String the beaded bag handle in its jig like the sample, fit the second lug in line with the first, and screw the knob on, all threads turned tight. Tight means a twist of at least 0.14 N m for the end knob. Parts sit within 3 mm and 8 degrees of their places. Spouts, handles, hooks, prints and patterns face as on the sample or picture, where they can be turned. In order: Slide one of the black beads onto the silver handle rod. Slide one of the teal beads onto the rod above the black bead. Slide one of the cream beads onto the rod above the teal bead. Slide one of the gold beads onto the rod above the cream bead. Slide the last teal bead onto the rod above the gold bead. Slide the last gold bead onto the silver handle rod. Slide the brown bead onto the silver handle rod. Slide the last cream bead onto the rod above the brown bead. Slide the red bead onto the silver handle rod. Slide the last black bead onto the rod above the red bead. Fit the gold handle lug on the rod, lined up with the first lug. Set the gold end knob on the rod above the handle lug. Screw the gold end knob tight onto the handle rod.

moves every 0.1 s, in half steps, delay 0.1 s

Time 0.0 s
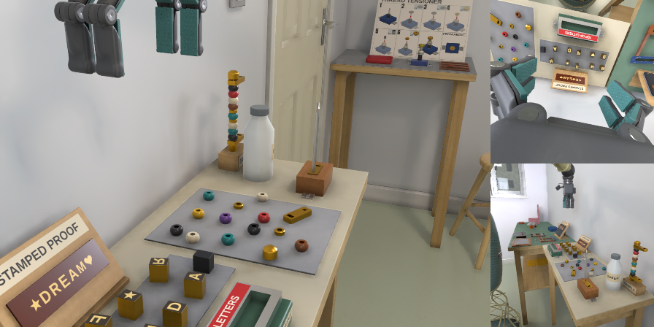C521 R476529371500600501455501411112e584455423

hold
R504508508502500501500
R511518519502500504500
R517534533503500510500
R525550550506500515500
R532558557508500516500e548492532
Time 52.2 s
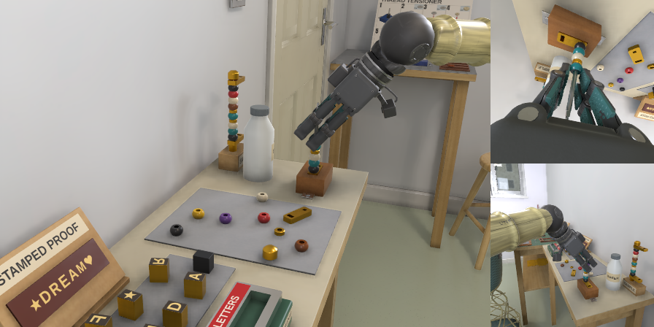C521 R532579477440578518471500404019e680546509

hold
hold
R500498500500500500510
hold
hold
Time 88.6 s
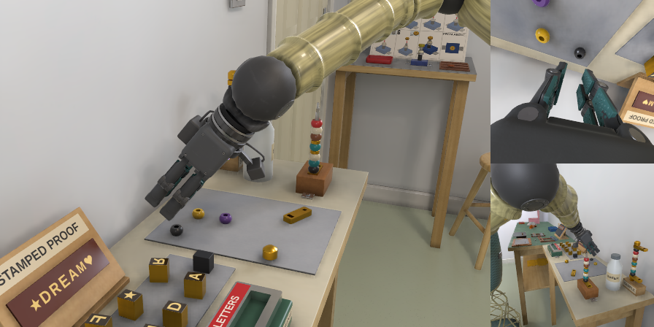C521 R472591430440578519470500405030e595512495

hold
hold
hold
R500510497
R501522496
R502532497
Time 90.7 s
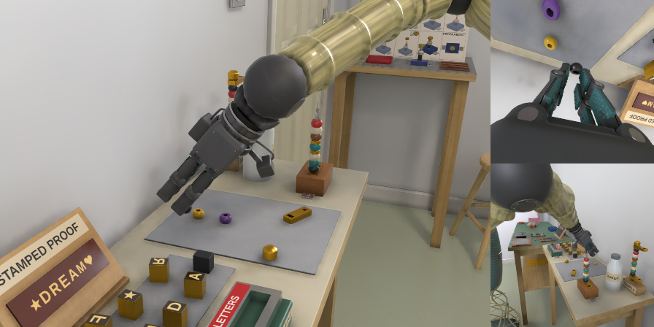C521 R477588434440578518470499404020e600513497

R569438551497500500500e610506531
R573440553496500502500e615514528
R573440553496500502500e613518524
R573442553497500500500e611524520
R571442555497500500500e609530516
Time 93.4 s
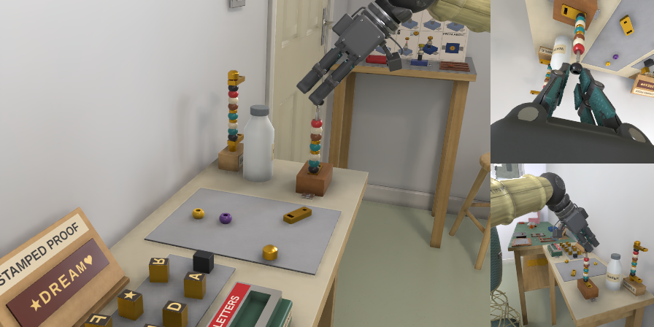C521 R533558478437577511471490405020e680544509

R501526498
R499524494511500496500
R496516492519500492500
R496508492514500495500
hold
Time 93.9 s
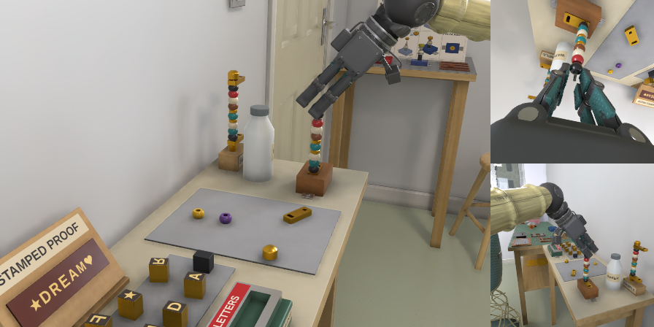C521 R532564477440578518471499404020e679544509

hold
hold
hold
hold
hold
R500498497500500500510
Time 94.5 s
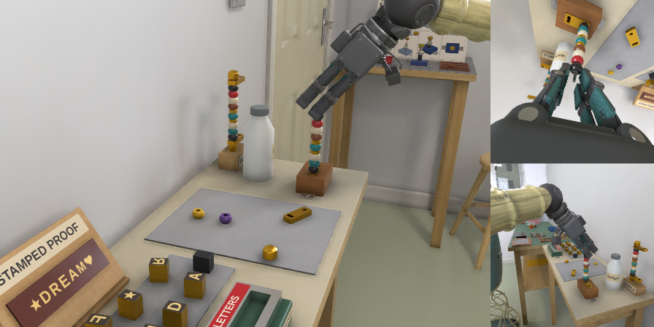C521 R533564477440578518471500404020e678543509

R500498497500500500509
hold
R500500500
R503500500
R519498492
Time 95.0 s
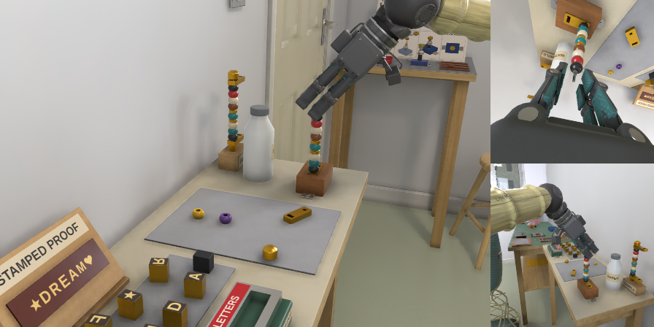C521 R533564477440578518471499404029e678543509

R539494482501500498500
R553492470499492494500
R550496461499482489500
R529508456498476483500
R503516457496472482500
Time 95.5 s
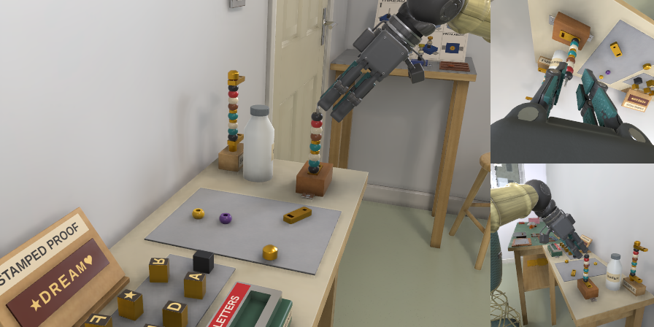C521 R542563473441579515475500403029e684549508

R485520461496470479500e461468508
R476522466499470479500
R472524471500470480500
R471524472500470480500
R472526474502470481500
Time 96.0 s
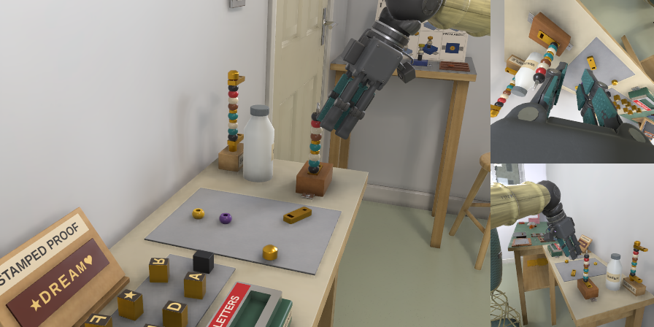C521 R539569462456590498504500400029e674540510

R474526475503470480500
R475526476505470481500
R474526475506470482500
R474526475506470482500
R474528475506470482500
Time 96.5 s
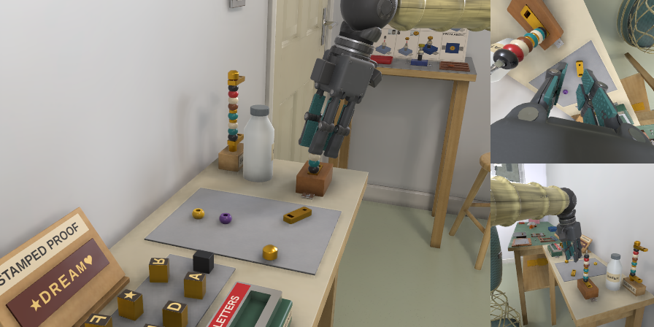C521 R532576455475597492533500405029e656528510

R474530475508470483500
R474534475511472483500e420474492
R477540475512472484500
R480546477511472486500
R487542485509478489500
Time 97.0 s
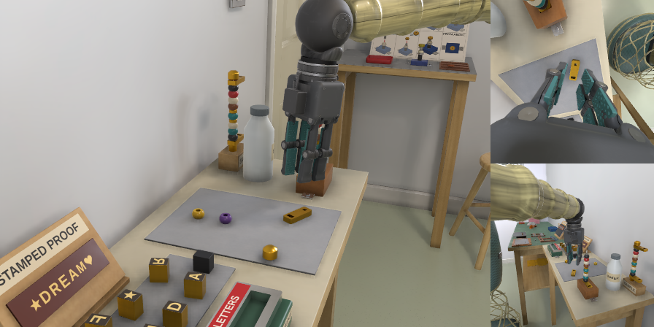C521 R525586448494600496558500418029e635519508

R492534491505488494500
R498520496501494498500
hold
hold
hold
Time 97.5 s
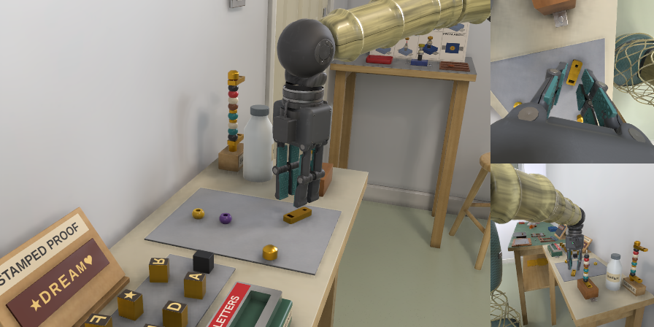C521 R523594446500600499567499426029e627518506

hold
hold
R501510498
R502522497
R504530495503502500500e494514505
R501532496
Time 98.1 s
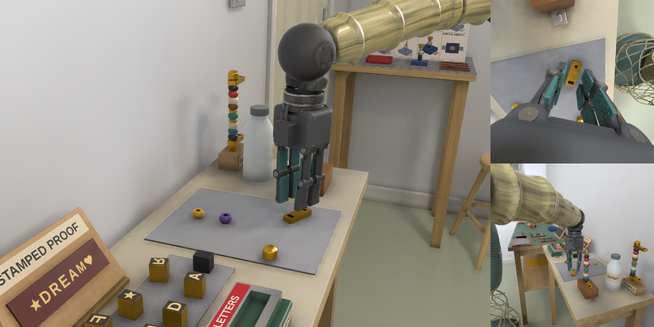C521 R523596445500600499567499426029e626518506

R500524497500500500500
R501514498
hold
hold
R498500499500500500482
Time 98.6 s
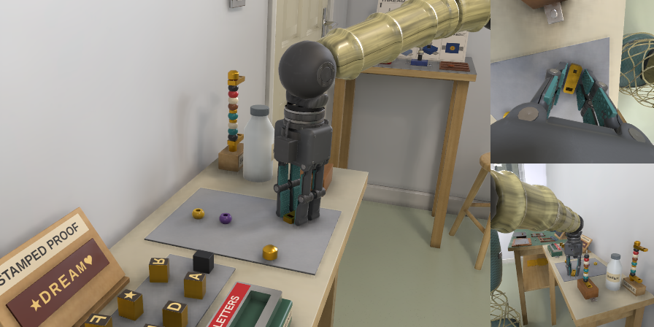C521 R524601445500600500567500425029e625521507

hold
hold
hold
hold
hold
R500480500500504500500
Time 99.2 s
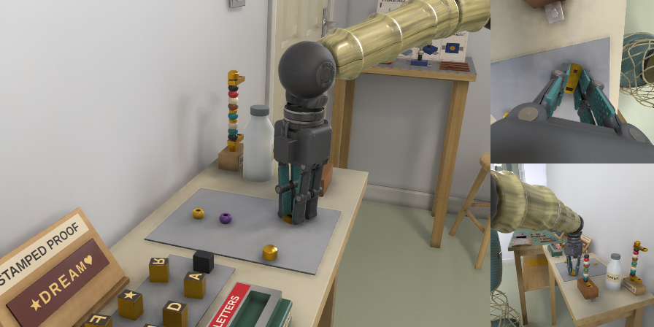C521 R524602445500600500567500425019e625521507

R500460503500510500500
R501454506500520500500
R500458507500530500500
R500462510500536500500e512488497
R501464511500538500500e512490497
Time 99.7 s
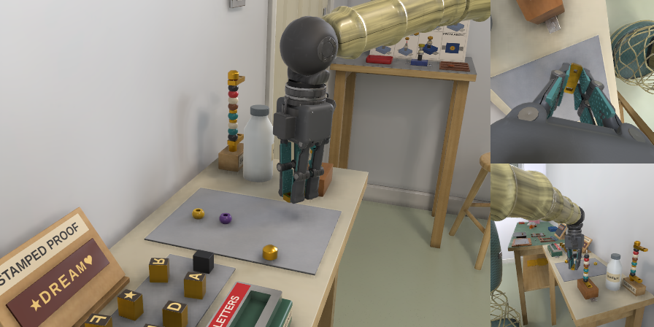C521 R524593446500600500555500416019e628516506

R500466513500536500500e514486495
R500468513500536497500e511486496
R501470511500538497500
R501472511500538500500
R504472511500536500500
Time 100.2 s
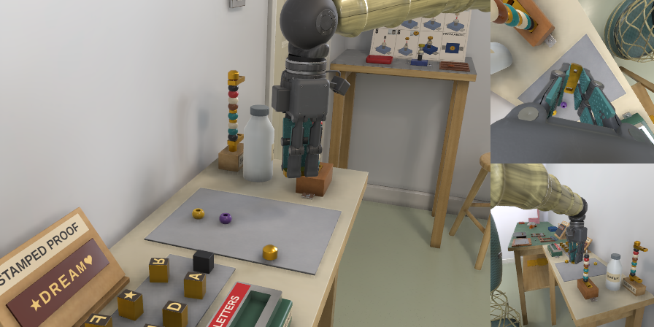C521 R524583450500600500521500402019e631513505

R504472511500536500500
R501474511500536500500e511490496
R501474511501536498500e510492497
R504474511501536498500
R503474510500538500500
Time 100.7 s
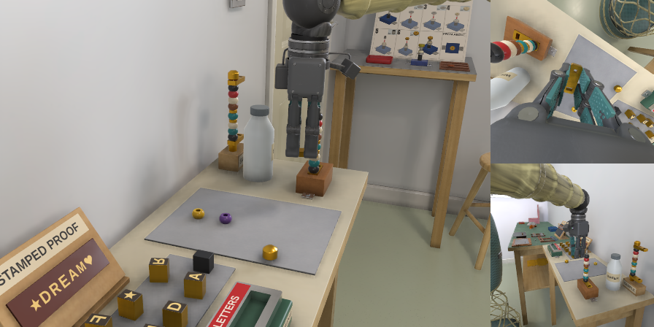C521 R525575453500600500483500401019e635510504

R503474510500538500500
R505474509500536500500
R505474509500536500500e511492496
R505476509500536500500
R503476510500538500500
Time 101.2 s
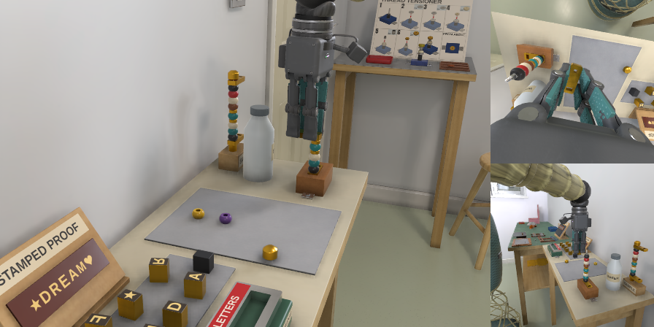C521 R527568456500600500449500414019e639506502

R503474510501536498500
R505474509500536497500
R505476509500536500500e514492495
R506478512500536500500e514496498
R506476515500538500500
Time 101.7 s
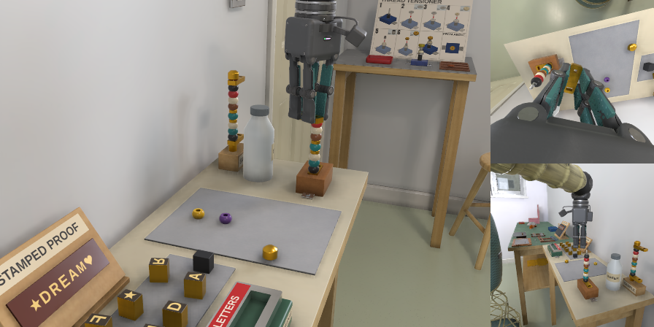C521 R528562459500600500425500434019e642503500

R506476515500538500500
R508478516500536500500
R508480519501536498500
R509484522501538498500e514498498
R507484523500538500500
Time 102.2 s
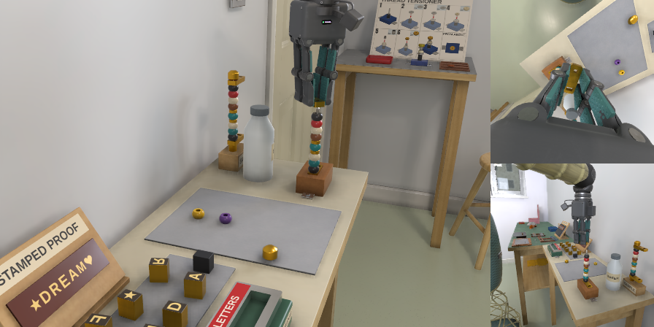C521 R530556465500600500405500468019e646500498

R509486525500536500500
R510488526500536500500
R509490527500536500500
R511494531500536500500
R512496534500536500500e516506502
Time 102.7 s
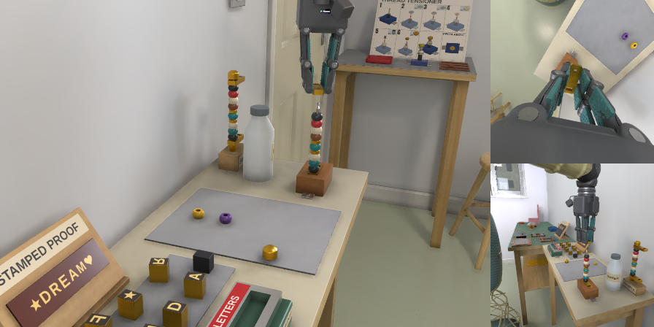C521 R532553471500600500400500500019e651499498

R512498534501538498500e518508503
R513502535501536498500
R513504533500526500500
R511504529500514500500
R505504516
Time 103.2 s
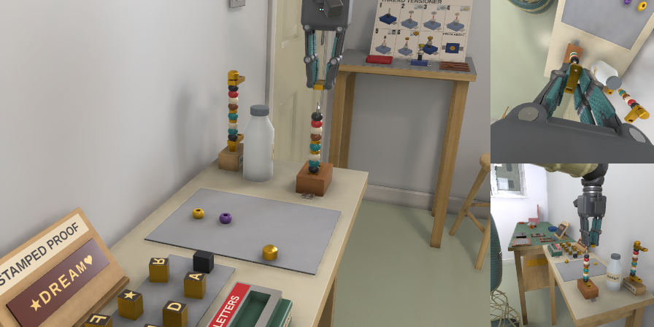C521 R536553482500600500405500533019e656501498

R501504506501502498500
R500500500
R500498500
hold
hold
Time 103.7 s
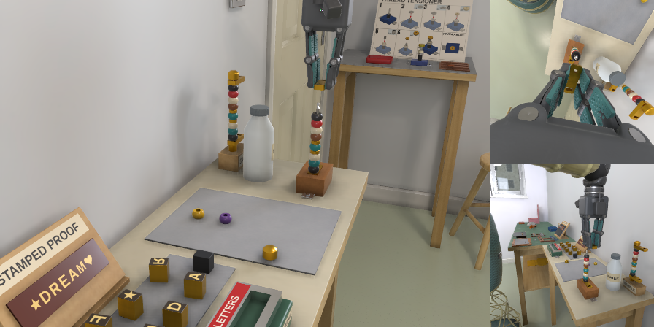C521 R537553484500600500406500534019e657502499

hold
R499506492
R497514485499500502500
R496520482
R498520486
R498518493
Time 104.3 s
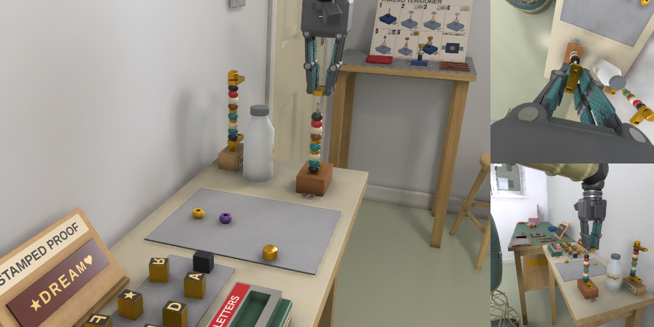C521 R536556482500600500406500534019e656502499

R498514499e498510506
R500510500
R500508500
hold
hold
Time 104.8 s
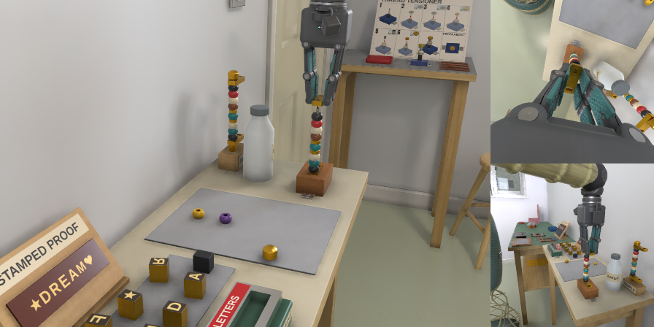C521 R536560481500600500406500534019e656504500

hold
R501506498
R501510498
R498512499
R498512499
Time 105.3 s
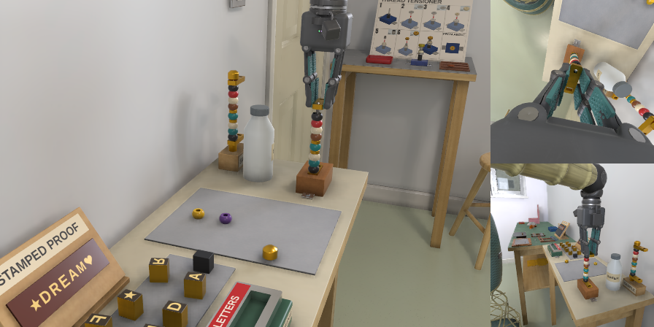C521 R536562481500600500406500534019e656504500

R498510499
R501506498
hold
hold
hold
R500504500501500498513
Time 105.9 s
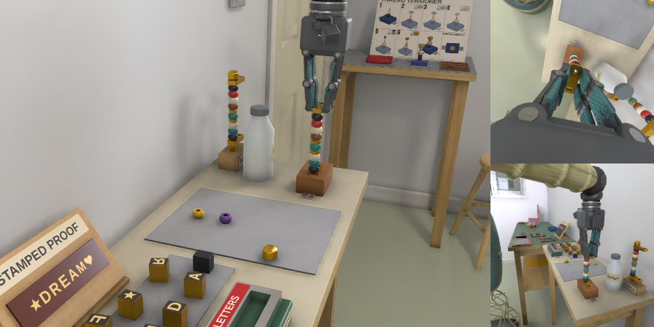C521 R536564481499600500406500534019e656504500

hold
hold
hold
R499488494
R497472490
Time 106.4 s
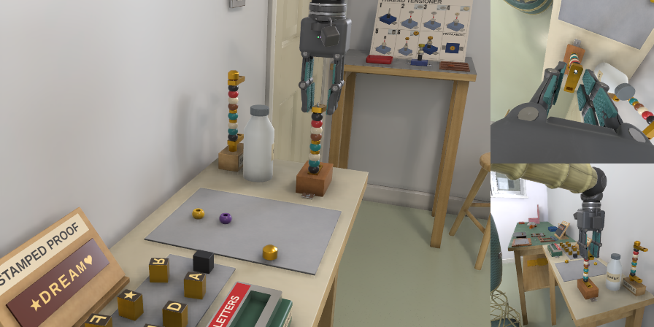C521 R536564481500600500406500534032e656504500

R493468477500494500500e492486494
R485474453500484500500e480484493
R479490436500476500500e469478491
R478506427500470500500e463480492
R476518429500468500500e462484494
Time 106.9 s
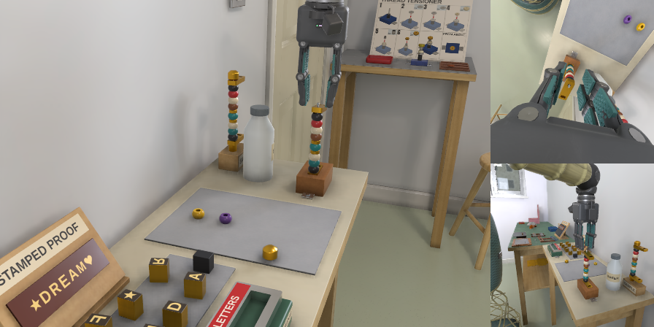C521 R532559470500600500402500521032e651500498

R477522435500466500500e459488494
R476526439499464502500e460492497
R477524442499466502500e460494497
R480526444500466500500e458494495
R479526446500466500500e457496497
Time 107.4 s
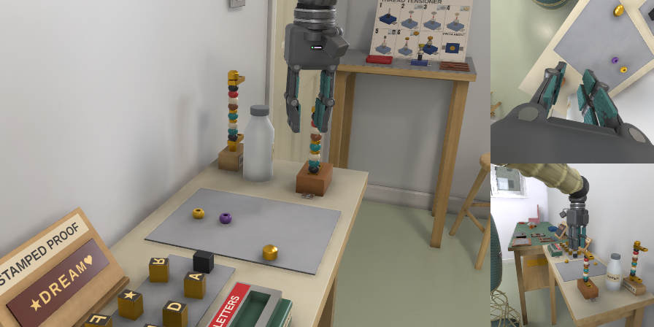C521 R526565452500600501401500488032e640496496

R477526447499466502500
R477528447499466502500
R476528449499466502500
R477526447500466500500e449502494
R477528445500466500500e446504494
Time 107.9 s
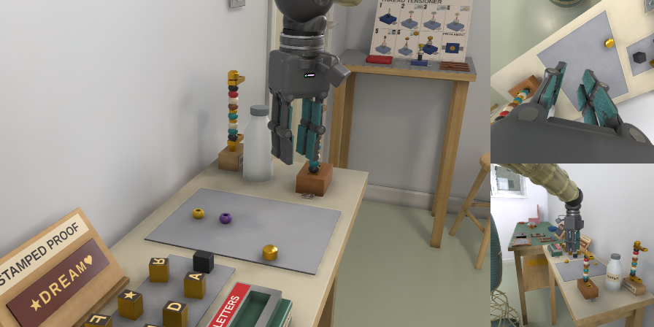C521 R520573438500600500410500456032e627494494

R477530445499466502500e446502491
R477530442499466502500e443502489
R476534439500466500500e440504486
R475542440500466500500e437506484
R477550442499468502500e435510486
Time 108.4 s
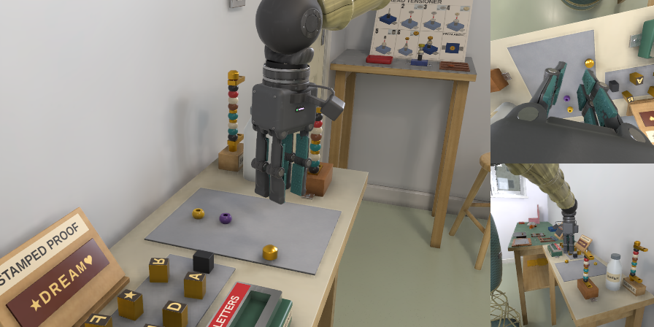C521 R513582421500600501429501430032e610495491

R484548452499474502500e445512490
R491542473500484500500e464512495
R496528489e483510499
R500512497499498502500
hold
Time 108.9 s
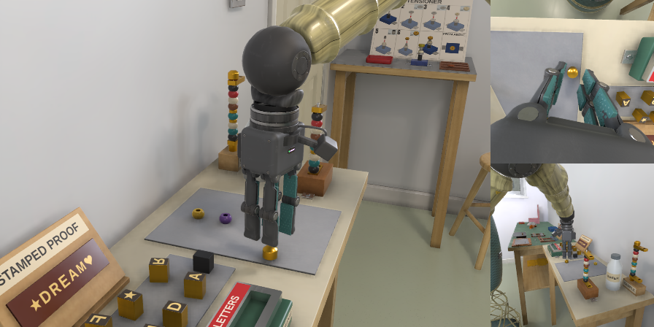C521 R510593413500600500442500419032e598497488

hold
hold
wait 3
R502500501
hold
hold
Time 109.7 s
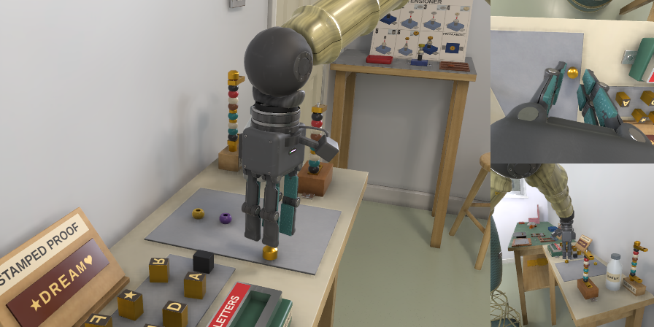C521 R510593413499600500442500418032e598498488

hold
R501510498
R501522498500500497500
R501530498
R501530498500500500500
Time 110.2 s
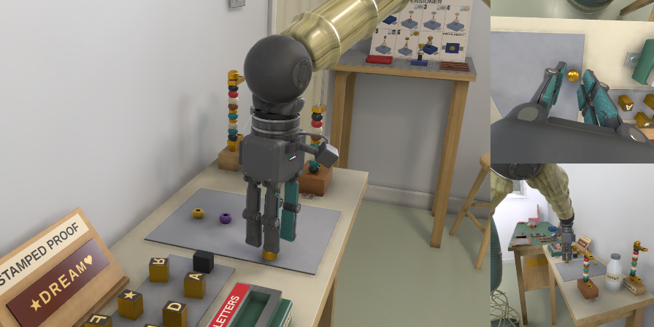C521 R511596413500600500442500418032e597498488

R503522500
R500514500e496510505
hold
hold
R501498498500500500478
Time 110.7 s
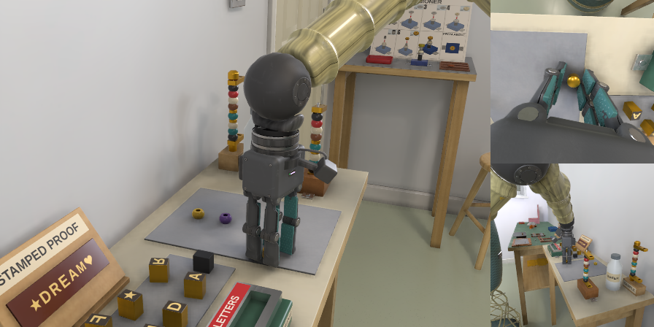C521 R511601413500600500442500418032e595500489

hold
hold
hold
R500498500
R500480503500498500500
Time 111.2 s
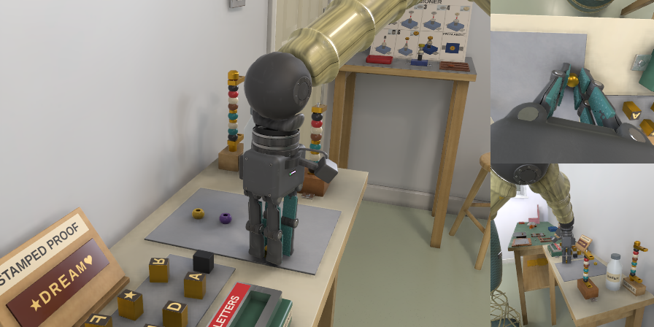C521 R511601413500600500442500418019e595500489

R501460508500494500500
R507444520500484500500e536496512
R512438534500472500500e549504522
R514444544500466500500e552508525
R513452545502466501500e549512522
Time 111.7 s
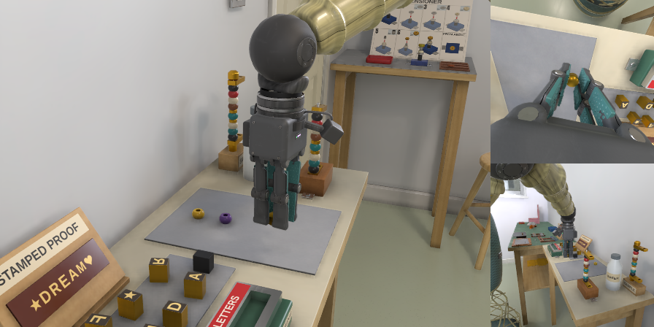C521 R512590418500600500453500412018e603499491

R513460545502466501500e544516521
R514464544501464498500e540516520
R514466541501464498500
R514468541500466500500
R514468541502466501500
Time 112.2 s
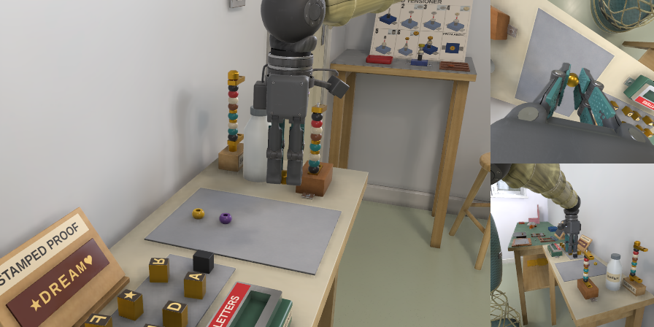C521 R517577431500600500488500401018e616503497

R514470538502466501500
R514470538500466500500e530518513
R514470538501466498500e529520515
R514470541503464500500e529516512
R514470538502466501500e529516512
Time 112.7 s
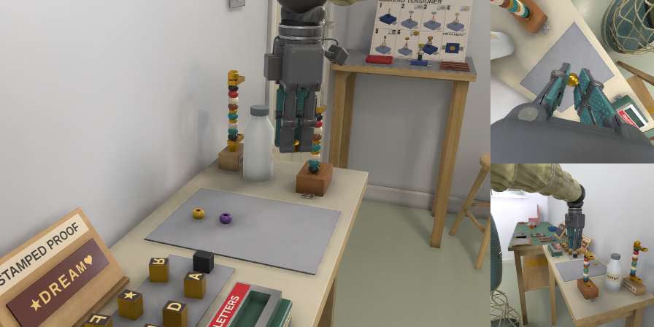C521 R520570442500600499518499402018e626508502

R515468539500466500500
R517470541501466498500
R515470542500466500500
R515466542502464501500
R519466547502466501500
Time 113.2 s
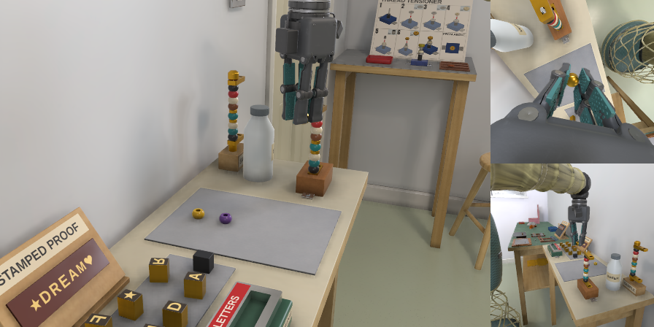C521 R525560454500600499552499415018e634512505

R520468553501466498500e528522509
R522472560501466498500
R524478564501470498500
R521488551502480501500
R513498535502490501500
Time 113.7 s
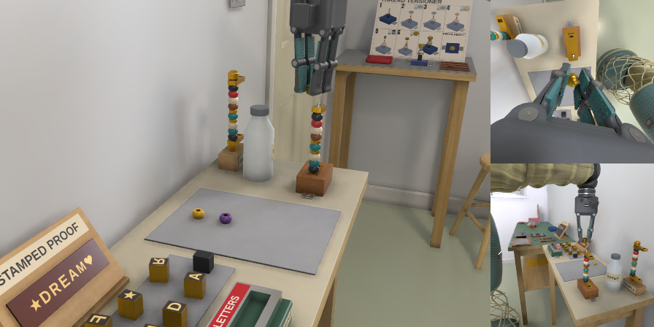C521 R531553470500600499575500434018e643518507

R505504516
R501502506
hold
hold
R500500500
hold
